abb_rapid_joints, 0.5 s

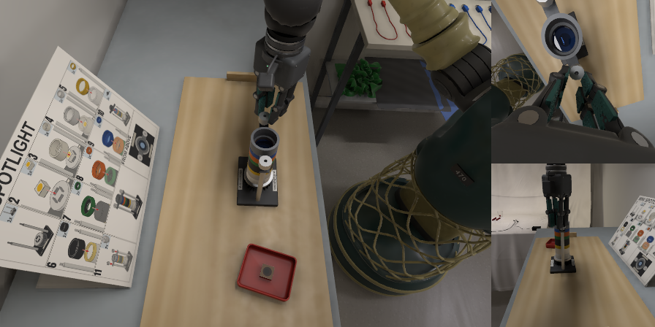R joints 141 49 59 106 -58 -91 23, 661 -254 214, 1 0 -100, 42 -91 0, 23. Torso joints 415. Camera 895 86 655, -25 -46 -85, -91 41 5
MoveAbsJ [140.7,48.8,58.8,106.0,-58.1,-90.7,23.3], vmax, fine, tool0;
g_MoveTo 23.5;
Set_torso [415.2];

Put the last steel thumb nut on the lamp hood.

MoveAbsJ [141.0,48.5,58.1,105.9,-57.4,-90.6,27.5], vmax, fine, tool0;
g_MoveTo 38.7;
